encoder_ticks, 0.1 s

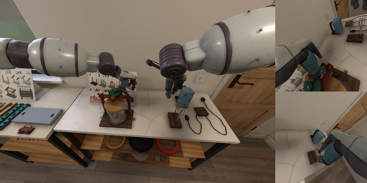R joints 133 40 -119 131 75 -93 132, 551 -153 318, 0 0 -100, 70 -71 0, 10, tips 21 36 154, 23 80 155, 9 54 93. L joints 120 48 -117 115 74 -41 35, 651 92 244, 0 0 -100, -76 64 0, 26, tips 22 -25 153, 23 -89 155, 9 -54 93. Torso joints 547. Base. Head 4 41. Camera 141 5 675, 76 5 -65, 6 -100 0
3564,2504,696,3534,2902,986,3548,10,21,36,154,23,80,155,9,54,93,3415,2591,716,3355,2896,1587,2452,26,22,-25,153,23,-89,155,9,-54,93,547,0,0,2048,2088,2511

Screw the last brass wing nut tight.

3564,2505,696,3534,2901,987,3547,10,22,37,153,23,80,155,9,54,93,3407,2566,725,3339,2890,1585,2466,24,21,-28,153,23,-88,155,9,-54,93,547,0,0,2048,2088,2511
